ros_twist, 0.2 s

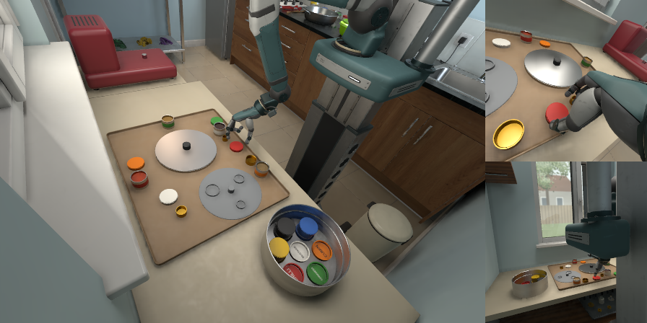R 392 -102 52, 25 24 -94, 69 -73 0, 41, tips 15 9 124, 15 85 125, 6 44 74. Base. Camera 815 434 626, -46 -53 -71, -83 54 14

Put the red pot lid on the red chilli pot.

twist: {linear: {x: 0.000, y: 0.000, z: -0.085}, angular: {x: 0.00, y: 0.00, z: 0.00}}
gripper: {position: 0.041}
thumb: {thumb_x: 0.000, thumb_y: 0.000, thumb_z: 0.000}
index: {index_x: 0.000, index_y: 0.000, index_z: 0.000}
middle: {middle_x: 0.000, middle_y: 0.000, middle_z: 0.000}
cmd_vel: {linear: {x: 0.000, y: 0.000}, angular: {z: 0.00}}
